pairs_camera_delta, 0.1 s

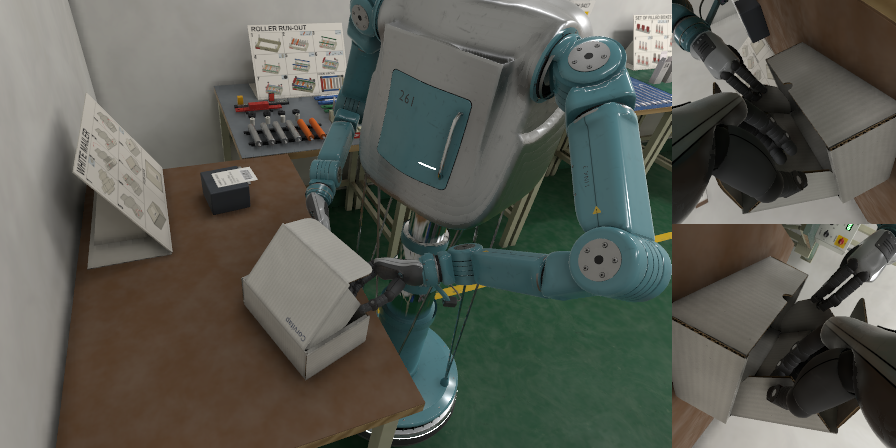R -100 58 959, -75 60 -29, 64 51 -58, 0, tips 14 40 123, 21 54 124, 4 54 124. L 43 150 855, -74 61 -27, 64 52 -57, 20, tips 15 -28 124, 21 -63 126, 5 -63 125. Base. Camera 766, 7 -78 -62

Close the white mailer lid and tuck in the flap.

R: position x=+0 y=+1 z=+0 rotation rx=+0.1 ry=+0.0 rz=+0.0 thumb thumb_x=+1 thumb_y=+5 thumb_z=-2 index index_x=+0 index_y=-5 index_z=-2 middle middle_x=+0 middle_y=+0 middle_z=+0 | L: position x=+27 y=-10 z=+13 rotation rx=+0.2 ry=-0.3 rz=-0.5 grip=+2 thumb thumb_x=+0 thumb_y=+1 thumb_z=+0 index index_x=+0 index_y=-2 index_z=+0 middle middle_x=+0 middle_y=-3 middle_z=+0 | base forward=+0 left=+0 turn_left=+0.0
